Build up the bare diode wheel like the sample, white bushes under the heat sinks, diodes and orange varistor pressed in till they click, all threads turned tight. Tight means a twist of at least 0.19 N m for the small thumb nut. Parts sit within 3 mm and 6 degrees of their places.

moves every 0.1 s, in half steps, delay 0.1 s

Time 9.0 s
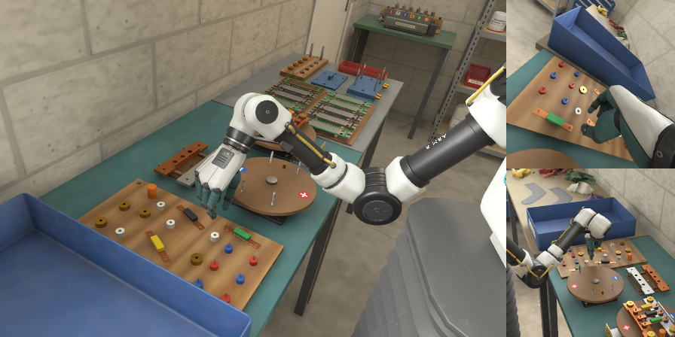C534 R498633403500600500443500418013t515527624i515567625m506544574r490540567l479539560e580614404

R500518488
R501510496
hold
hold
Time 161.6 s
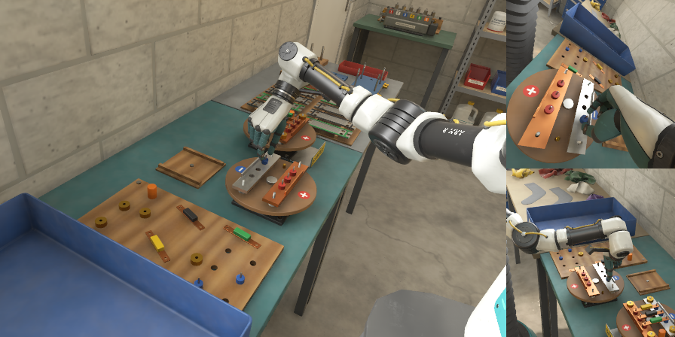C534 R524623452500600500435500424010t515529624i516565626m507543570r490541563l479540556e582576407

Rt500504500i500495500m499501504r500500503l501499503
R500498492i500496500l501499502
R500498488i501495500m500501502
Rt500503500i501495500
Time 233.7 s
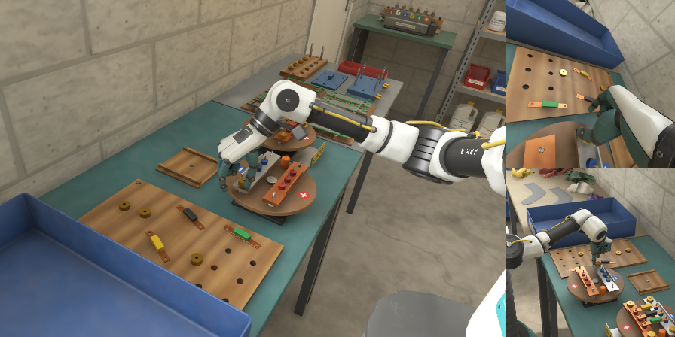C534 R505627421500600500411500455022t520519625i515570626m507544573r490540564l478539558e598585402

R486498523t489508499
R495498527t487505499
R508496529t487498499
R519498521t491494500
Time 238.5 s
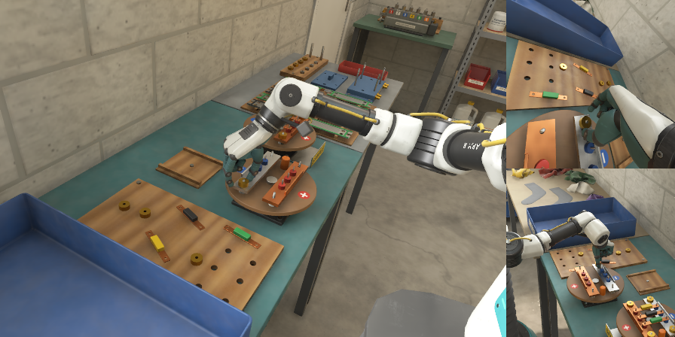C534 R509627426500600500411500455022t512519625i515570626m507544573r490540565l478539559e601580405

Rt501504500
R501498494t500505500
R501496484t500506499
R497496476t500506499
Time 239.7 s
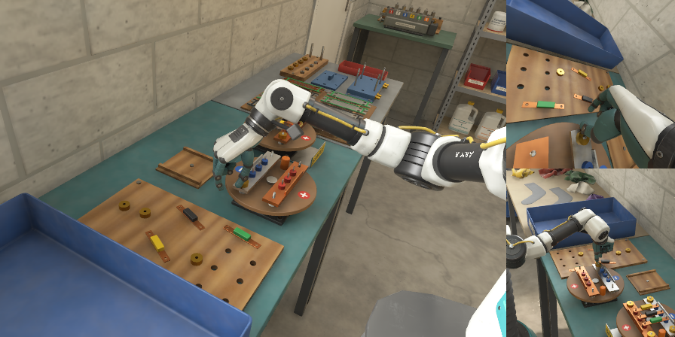C534 R503627422500600500411500455011t518530623i515570626m507544573r490540565l478539559e595587401

R509498523t496495501
R518498517t497492501
R524498509t498489502
R528498498t500488502
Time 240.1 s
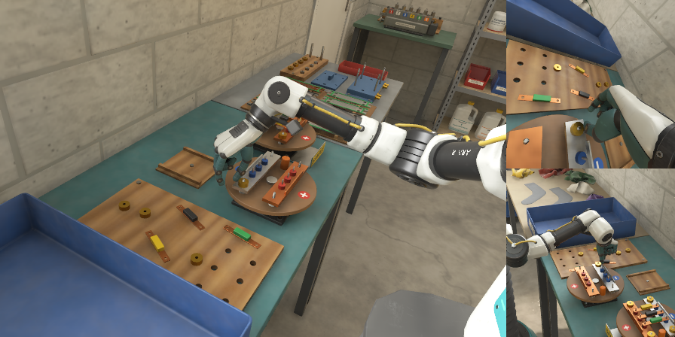C534 R504627427500600500411500455009t512533623i515570626m507544573r490540565l478539559e594586402

R528498486t503489502
R522496477t505491501
R512496471t506496501
R500496471t504499500
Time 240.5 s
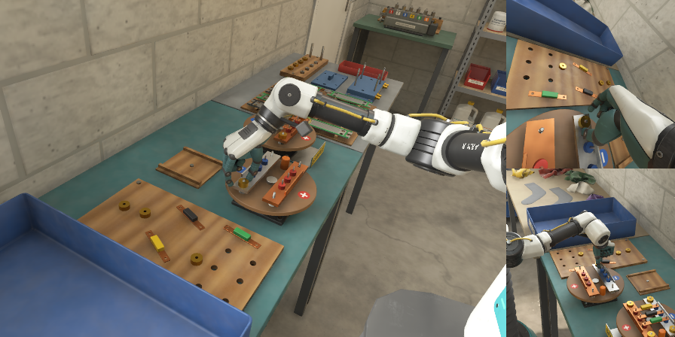C534 R509627426500600500411500455022t512520625i515570626m507544573r490540565l478539559e601580405

R488498474t502503500
R481498479t500505500m500500501
R475496489t499506500
R473496499t498506499
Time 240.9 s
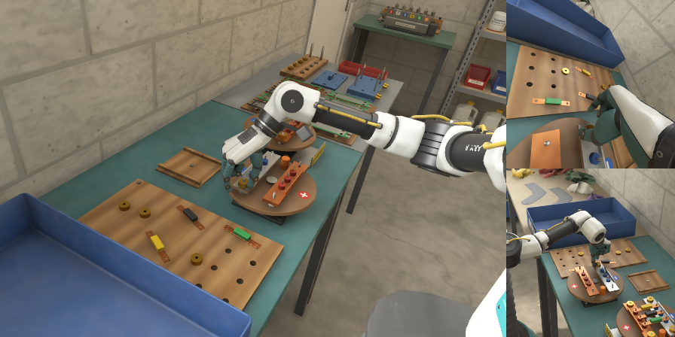C534 R508627421500600500411500455022t516519625i515570626m507544573r490540565l478539559e601581404

R475498509t497507499
R479498517t494507499
R485498526t490508498
R494498530
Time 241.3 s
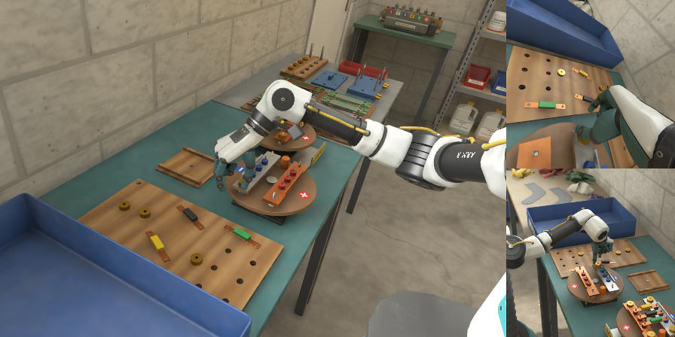C534 R504627422500600499410500456021t526520625i515570626m507544574r490540565l478539559e595587401

R503496532t486506499
R512496530t481502500
R523498522t481495501
R524498516t478489502
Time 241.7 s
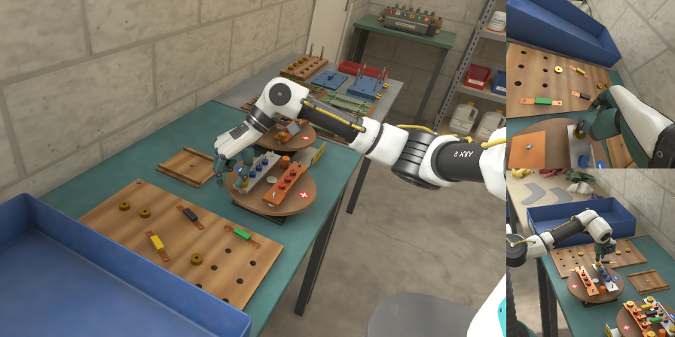C534 R504627425500600499410499456005t527537621i515570626m507544574r490540565l478539559e594586402

Rt475482502
Rt474476503
Rt480472503
Rt495481502
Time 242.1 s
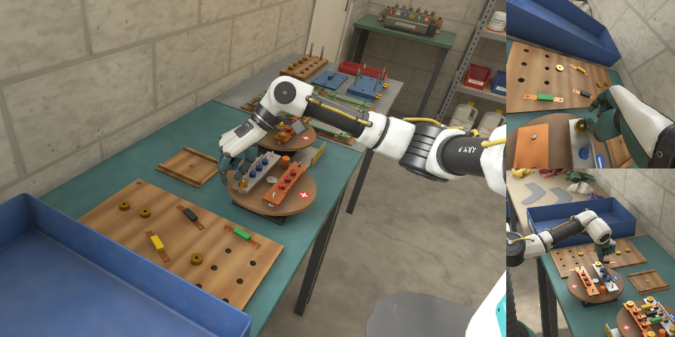C534 R506627427500600500410500455009t505533621i515570626m507544574r490540565l478539559e597583403

Rt502487502
R502498502t505487502i500499500
R496496509t507488502
R486492511t508494502
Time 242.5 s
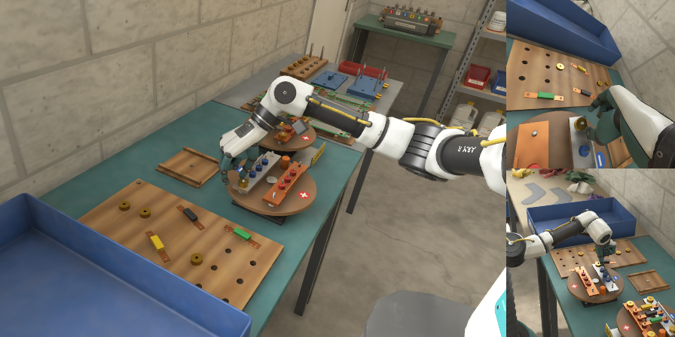C534 R506627427500600500411500455020t505522624i515570626m507544574r490540565l478539559e597583403

R487486505t507505501r500500501
R493484497t505509500
R501478496500496500500t503511499
R507476494500488500500
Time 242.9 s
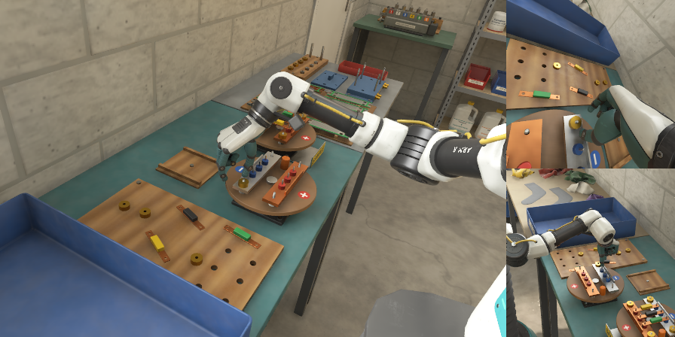C534 R505626429500600500411500455024t514517625i515569626m507544574r490540566l478539559e594584403

R525486491498464502500t500502500
R538498486499444504500
R532512487498452502500t499499500
R516518490498474500500
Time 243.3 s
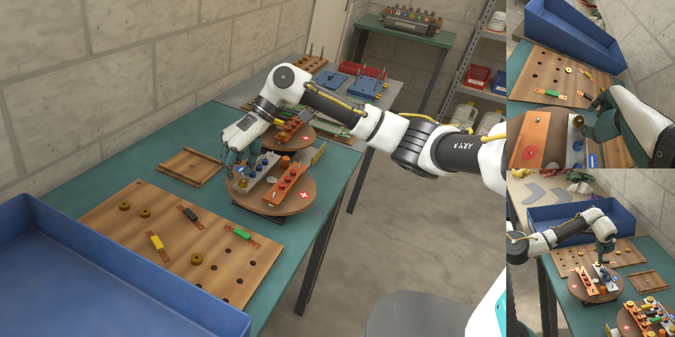C534 R509623428499600499423498436016t515525625i515569626m507544574r490540566l478539559e593582404

R505516493498490500500
R502508498
hold
hold
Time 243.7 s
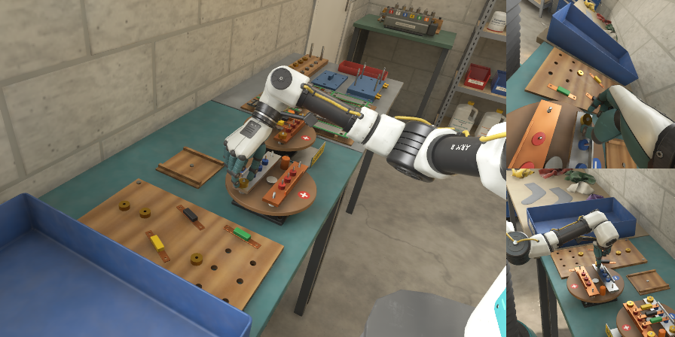C534 R511627427498600498432497427016t515525625i515569626m507544574r490540566l478539559e592583404

R502498498
hold
hold
hold
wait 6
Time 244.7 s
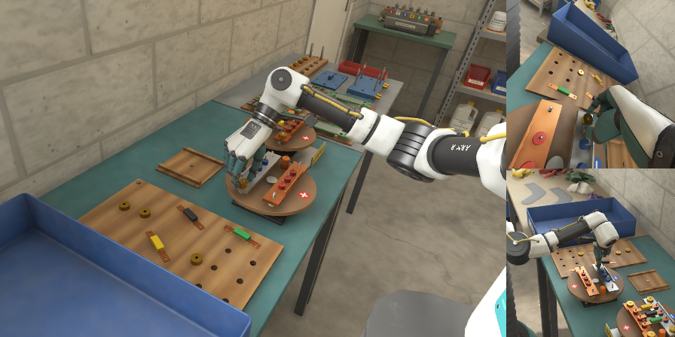C534 R511627427498600498432497427016t515525625i515569626m507544574r490540566l478539559e592584403

hold
hold
hold
hold
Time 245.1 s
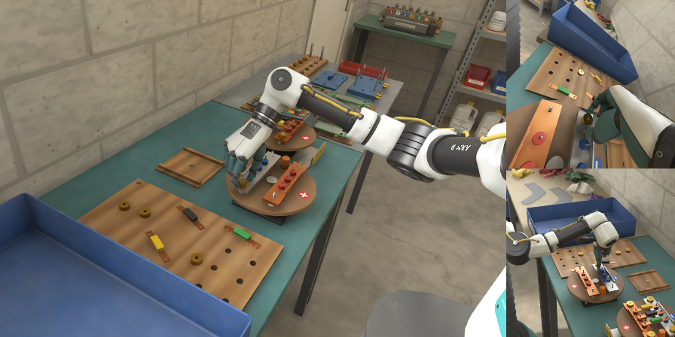C534 R511627427498600498432497427016t515525625i515569626m507544574r490540566l478539559e592584403

Rt500506500i500495500
hold
Rt500506500i500494500
R500496498t500500499i500494500
Rt500502499i500498499
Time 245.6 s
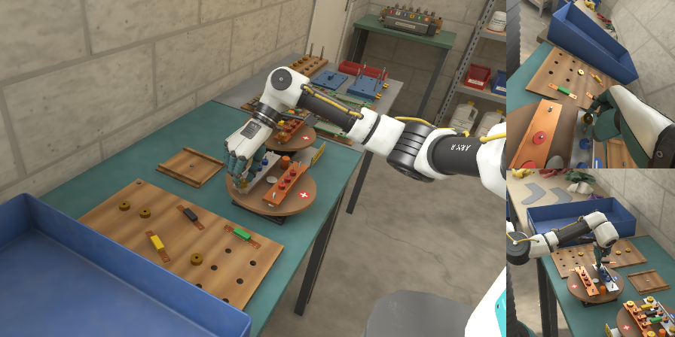C534 R511627427498600498432497427010t515529625i515565626m507544574r490540566l478539559e592583403

Rt501514496i502488496m500500499r500500499l501500499
Rt503526492i504479492m500500497r500500497l501500497
Rt503532488i505472488
Rm500500497r500500497l501500497
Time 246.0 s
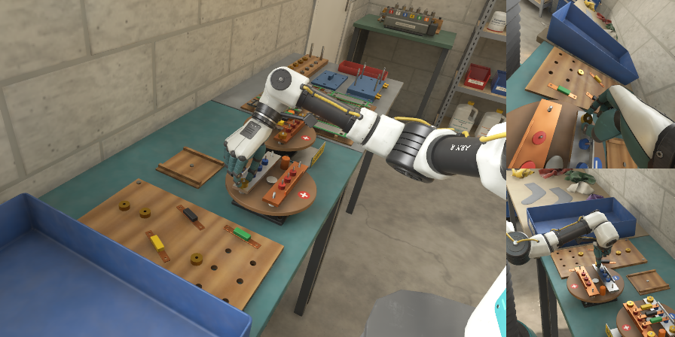C534 R511627427498600498432497427008t515530624i516562625m507544572r490540565l479539558e591584403

R501496496502504500500t503530488m500500497r500500497
R501496496502512500500m500500497r500500497l500500498
R502496498500524500500m500500497r500500497l500500498
R500496498500532500500
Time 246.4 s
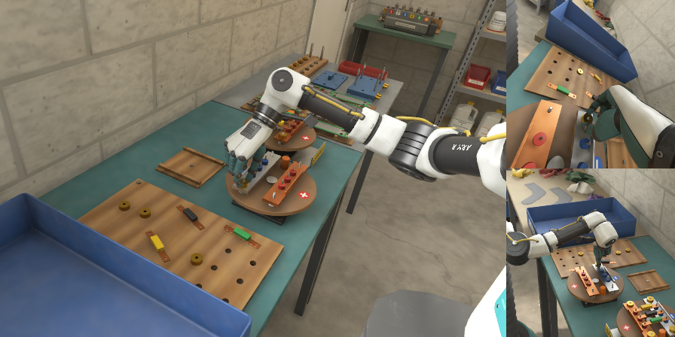C534 R511627427498600499429498430007t514531624i516562625m507544568r491540561l479539555e593583404

R500496498500538500500t505530488m500500497r500501497l500501498
R500496498500540500500
R500496498500540500500t509530488m500500497
R500496500500538500500m500501498r499501499l500501499
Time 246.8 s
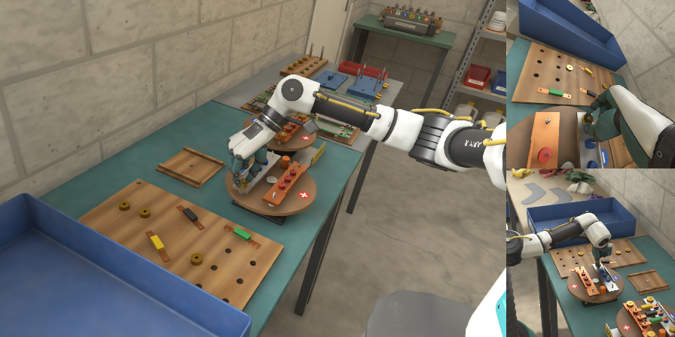C534 R511627427498600499414498450007t510531624i517562625m507544565r491541558l479540552e602577406

R498496500500538500500
R498496500502540500500t513530488r499501499l500501499
R500496502502540500500
R500496502502538502500
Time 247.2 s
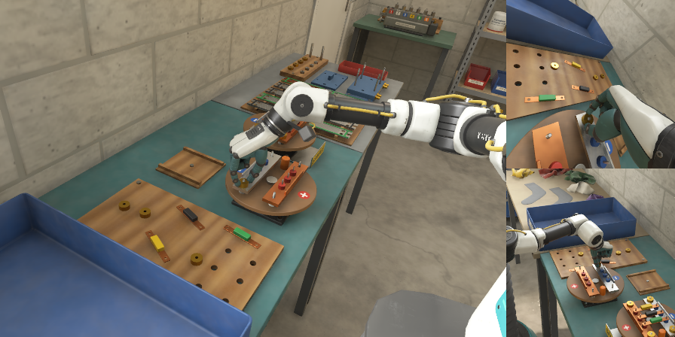C534 R511627427498600499403498475007t509531624i517562625m507545563r490542557l478541551e609569408

R500496500500528500500t514530488r500501499
R500496500500520500500
R500496502500516500500t516530487
R500496502502514500500
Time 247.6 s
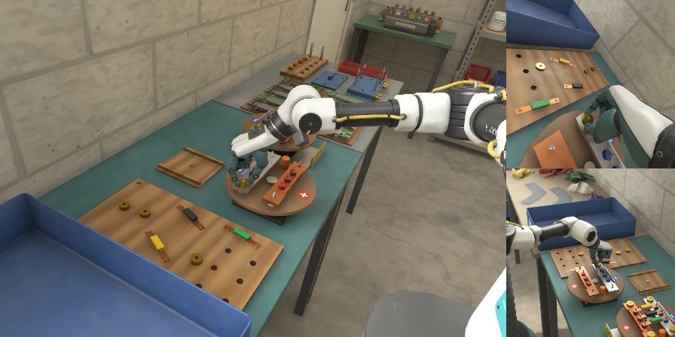C534 R511627427498600499400498495007t509531624i518562625m507545563r490542556l478542551e612562409

R500496502502514500500
R500496502502514500500t517530487
R500496498500496500500
Rt518531487i503473488
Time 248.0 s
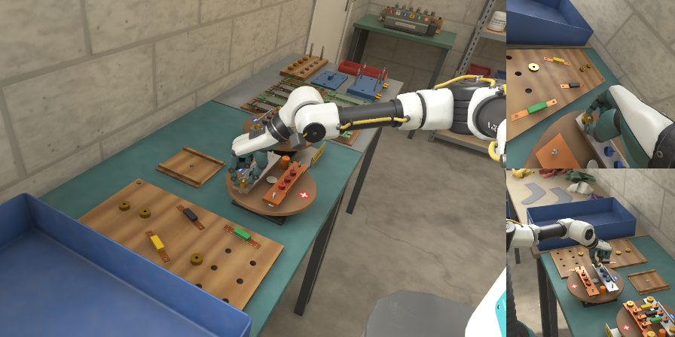C534 R511627427497600499400497503007t509531624i518562625m507545563r490543556l478542551e613560410

hold
hold
Rt518531487i505474489
Rt511520494i502484495
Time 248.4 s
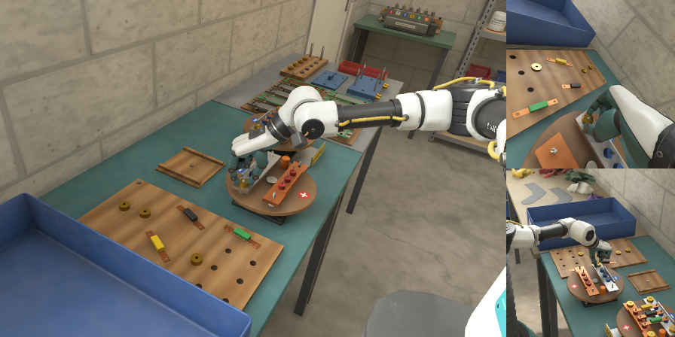C534 R511627426497600499400497499008t511530624i516562625m507545563r490543556l478542551e612561409

Rt502503499i501497499
R500494498t499498500i500501500
R500490498t500497500i500503500
R500484498502502498500t502493500i500506500m500500502r500499501l500499501
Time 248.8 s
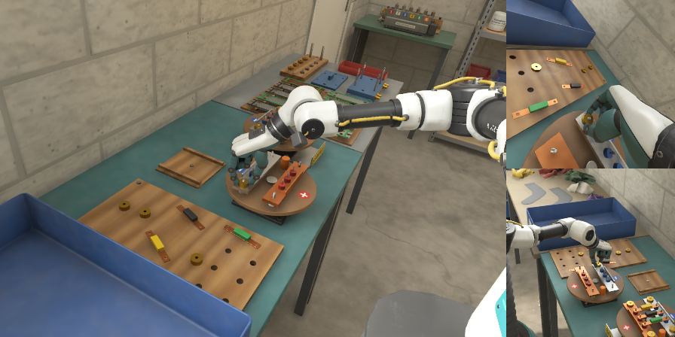C534 R511627426497600499400497500010t510529624i516564626m507545563r490543556l478542551e612560410

R497476496501500496500t504495500i500506500m500500504r500497503
R492472491501498496500t504498500i500503500m499500506r500498506l501498505
R478472482501496496500m499500506l501499504
R466476472502492498500m500500505r500500503l501498504
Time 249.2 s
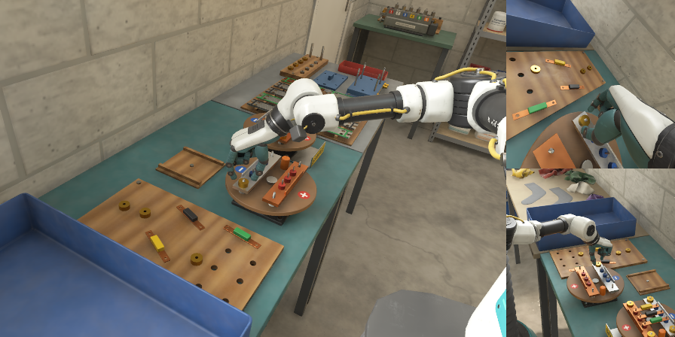C534 R510623426500600500400500499019t514523624i515570626m507545567r490540559l478540553e611557411

R459478468500490500500t501501500i500499500m500500502r500500502l501499503
R454478467500488500500m500500502r500500502
R440478455500484500500r500500502
R424478438500476500500m500500502r500500502l500500501
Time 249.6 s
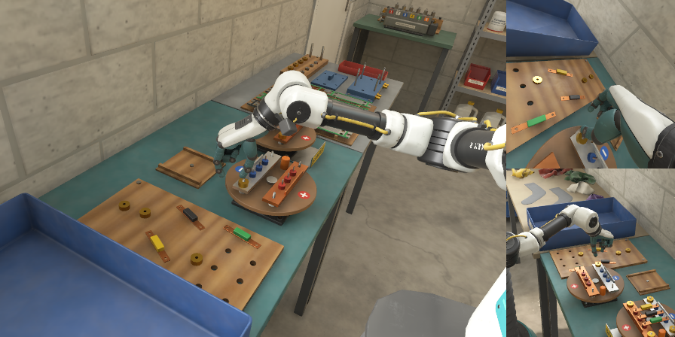C534 R502619421500600500400500493017t515524624i516569626m506544572r490540563l479538558e603581404

R421478423500468500500r500500502l500500501
R429480413500460498500m500499501
R466484415502452498500m500499501l500501501
R503488426500450500500
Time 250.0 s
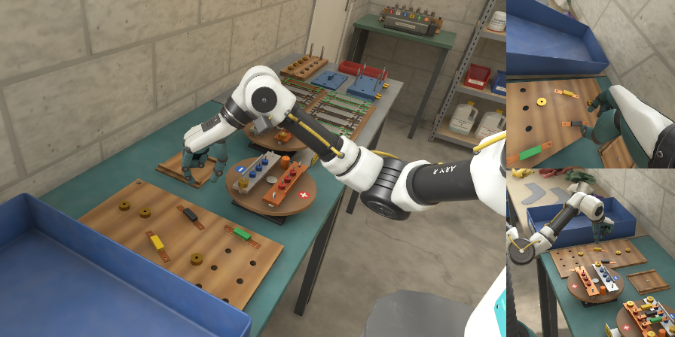C534 R487615406500600500404500471017t515524624i516569626m506544573r490540566l479538559e576599390

R527492452500462502500
R530494475500478500500
R520496490
hold
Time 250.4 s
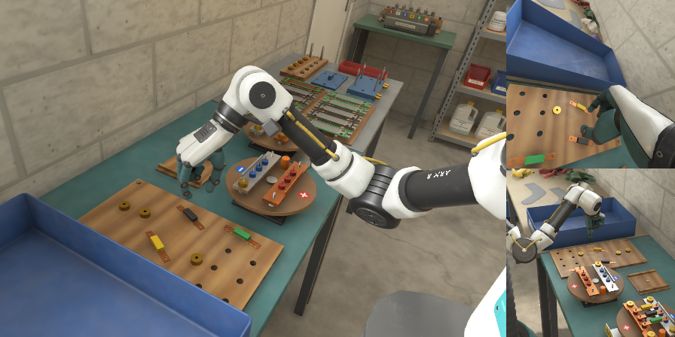C534 R489613396500600501416501446017t515524624i516569626m506543574r490540566l479539560e575600388

R499498496498500500500
hold
hold
hold
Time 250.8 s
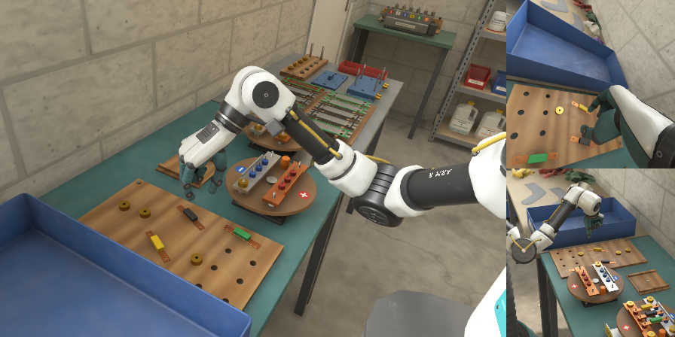C534 R490613395500600500416500445017t515524624i516569626m506543574r490540566l479539560e576600389

B498494494
B496485485
B493476475
R507498507500500500500 B490468467
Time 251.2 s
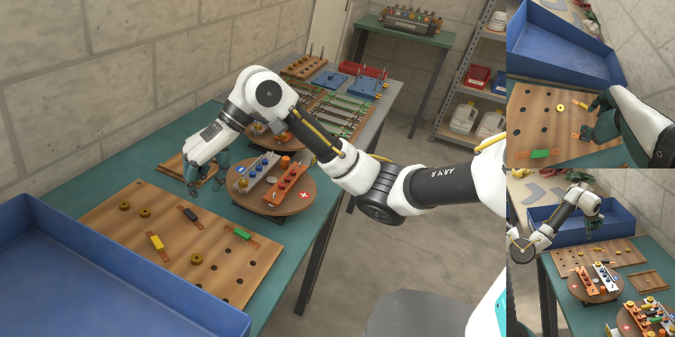C534 R492613398501600500415501447017t515524624i516569626m506543574r490540566l479539560e579600391

B488464463
B488464463
B490468466
B492475473
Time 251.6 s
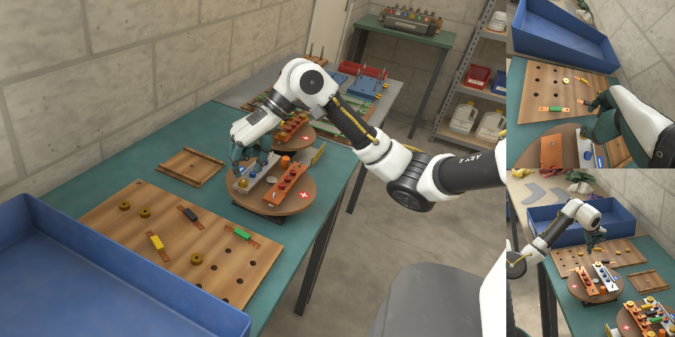C534 R515614421501600500410500456017t515524624i516569626m506543574r490540566l479539560e599600403

B495485483
hold
hold
hold
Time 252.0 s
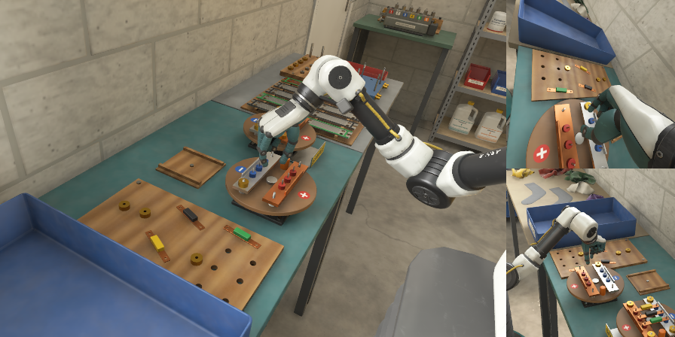C534 R527613429500600500408500461017t515524624i516569626m506543574r490540566l479539560e609601407

hold
hold
hold
hold
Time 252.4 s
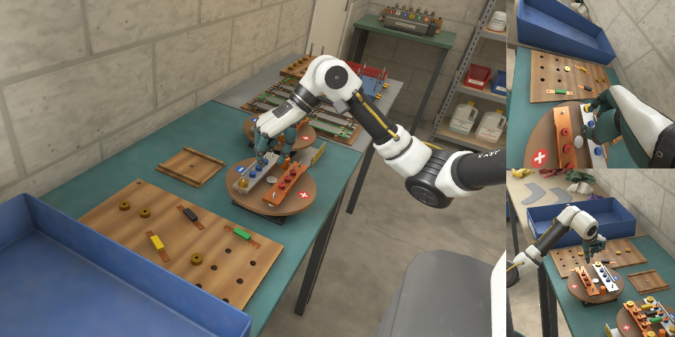C534 R525613429501600500408501461017t515524624i516569626m506543574r490540566l479539560e609600408

hold
hold
hold
R491500494500496500500t500498500i499502500
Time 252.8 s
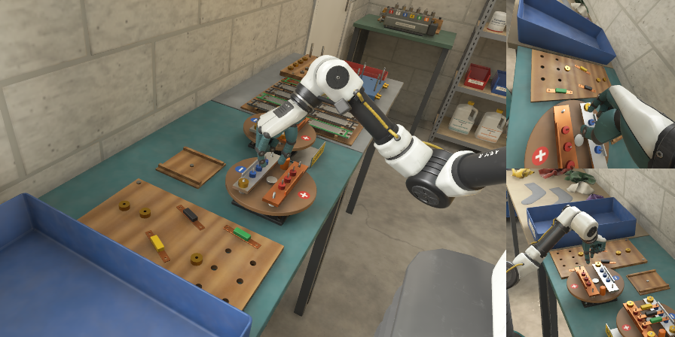C534 R526613429501600500408501461017t515524624i516569626m506543574r490540566l479539560e609600408

R479504486500492502500
R455508472500486502500
R434514458500478500500
R423520442500472500500
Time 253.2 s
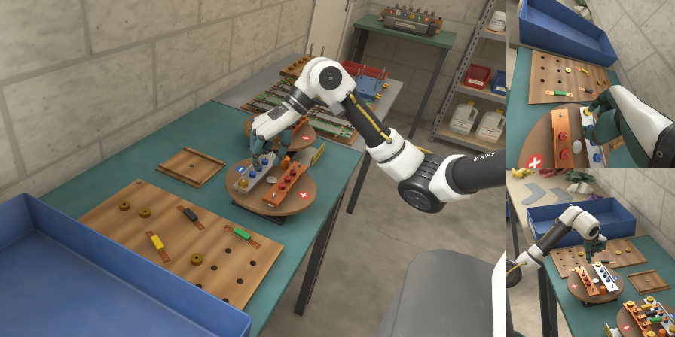C534 R521615427500600500410500456019t515523624i515571626m506543574r490540566l479539560e602603404

R425522432502472500500
R432524426502472500500
R439524421500472500500
R448526417500472502500
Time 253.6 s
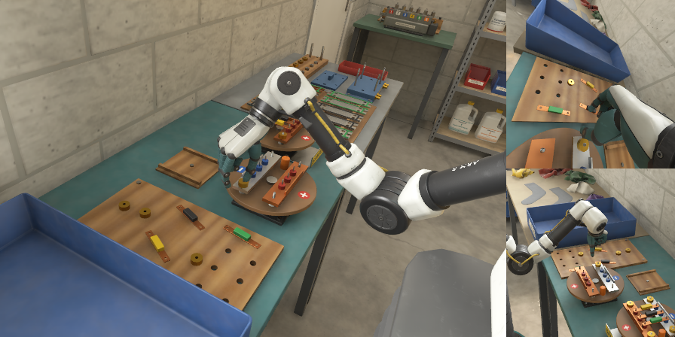C534 R505620414500600500421500439019t515523624i515571626m506543574r490540566l479539560e579606389

R453528414500472502500
R459532412502474500500
R463534412502476500500
R470538416500480500500
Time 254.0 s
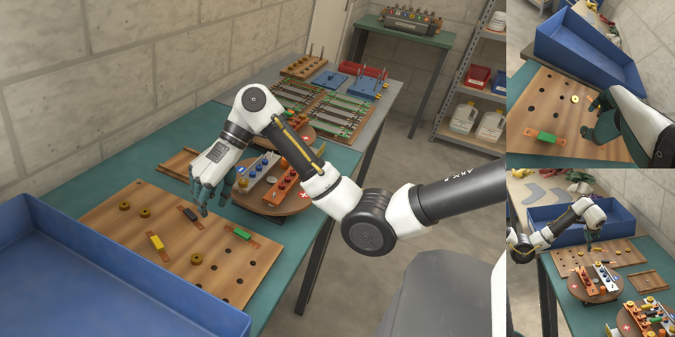C534 R495627397500600500435500424019t515523624i515571626m506543574r490540566l479539560e567606374

R480538431500484500500
R488536453500488500500
R495528475
R498518490
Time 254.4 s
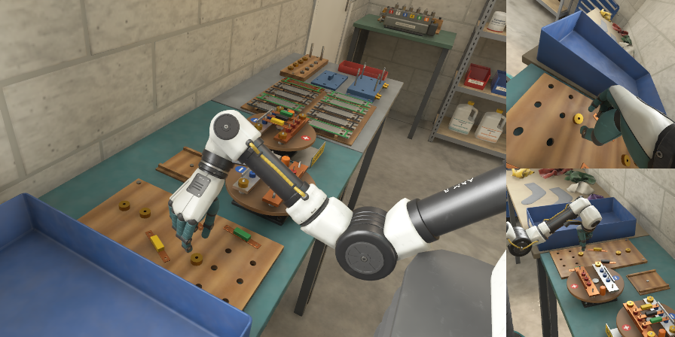C534 R489635382500600500445500416019t515523624i515571626m506543574r490540566l479539560e563606362

R501508496
R502502498
hold
hold
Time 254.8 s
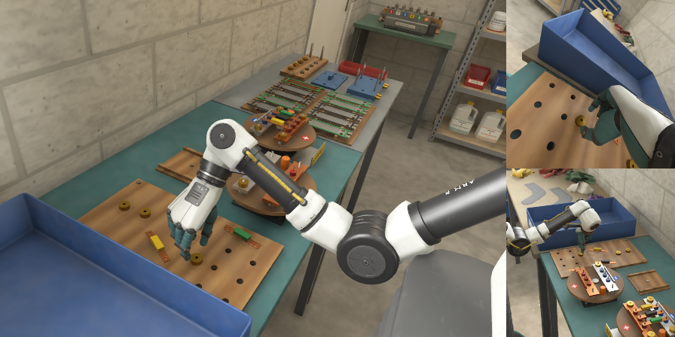C534 R489638381500600500445500416019t515523624i515571626m506543574r490540566l479539560e563607361

hold
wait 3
R504508497
R507518494
R507522494
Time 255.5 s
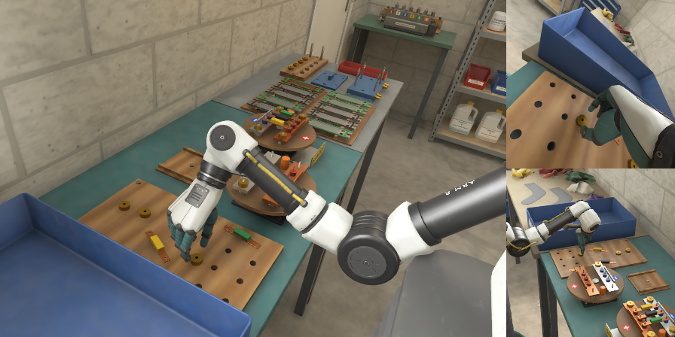C534 R490640381500600500445500416019t515523624i515571626m506543574r490540566l479539560e563607361

R504516497
R502510498
R500506498
hold
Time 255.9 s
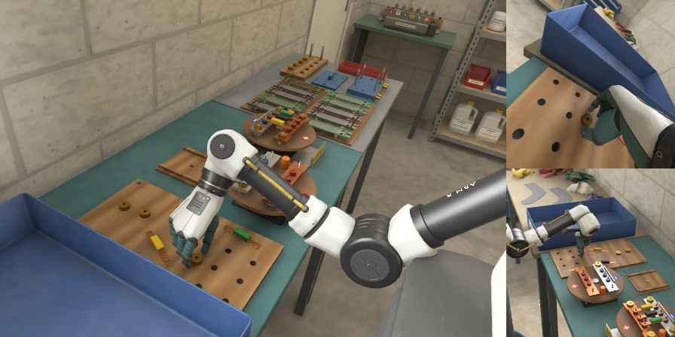C534 R490643381500600500445500416019t515523624i515571626m506543574r490540566l479539560e565608361

R502498498
R502498498
R502498498
hold
hold
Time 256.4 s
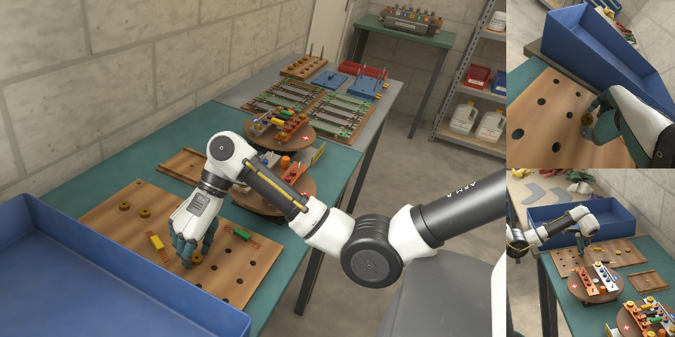C534 R490644381500600500445500416019t515523624i515571626m506543574r490540566l479539560e565608360

Rt500505500i500494500
hold
Rt500505500i500494500
Rt500504500i501494500
Rt500504500i501494500
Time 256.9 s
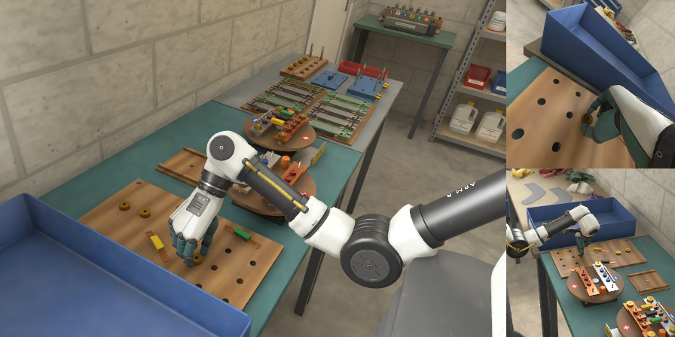C534 R490644381500600500445500416012t515527624i515565626m506543574r490540566l479539560e565608361

Rt500502500i500496499
Rt501507498i501493497m500500498r500501498l500500498
Rt501510497i501490496m500500497r500500497
Rm500500497r500500497l501500497
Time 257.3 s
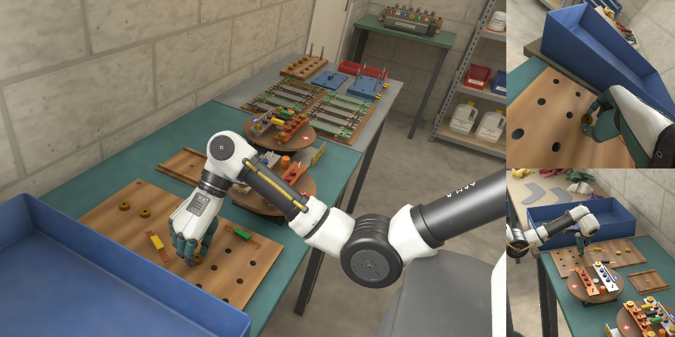C534 R490644381500600500445500416010t515528624i515563625m506543573r490541565l478539558e565608361

Rt501511497m500500497r500500497
Rm500500497r500500497l501501498
Rm500500497r500500497l501501498
hold
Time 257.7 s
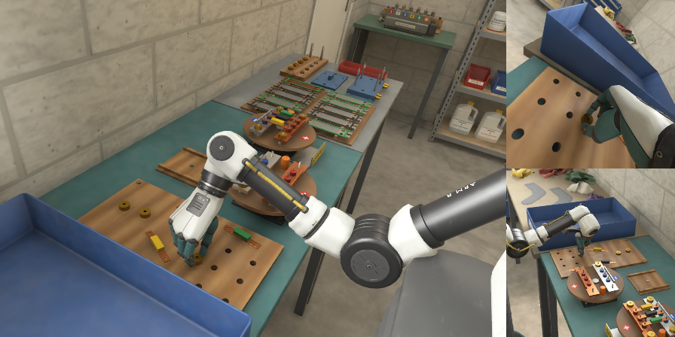C534 R490644381500600500445500416009t515529624i515562625m507544569r490540561l479540555e565608361

R502490498i502490498m500500497r500501497l500500498
R502478500
R507458513500510500500t502510498m500500497r500501497l500500498
R518436535500528500500
R531430561500546500500m500501498r500501498l500501498
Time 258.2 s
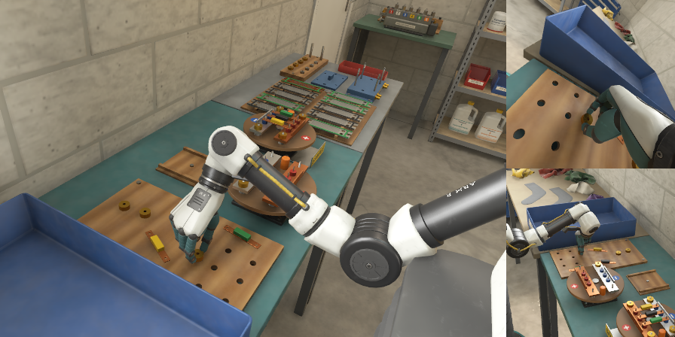C534 R491640382500600500443500418009t515529624i516563626m507544566r490541558l479540553e565608361

R541434579500560500500
R545446589500570500500
R546454593500572500500
R547462597500574500500
